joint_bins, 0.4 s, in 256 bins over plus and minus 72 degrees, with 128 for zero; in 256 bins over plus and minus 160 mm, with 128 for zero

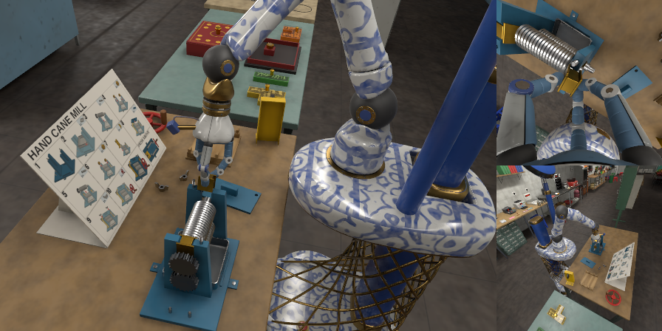R joints 23 24 56 118 -10 41 127, 411 223 215, 0 26 -96, -2 -96 -26, 15, tips 0 -34 146, 6 0 145, -6 0 145. Torso joints 574. Base. Camera 247 861 807, 9 -76 -65, -98 -19 8

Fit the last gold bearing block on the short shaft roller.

115 128 121 124 121 134 138 23 128 128 128 128 128 128 128 128 128 128 128 128 128
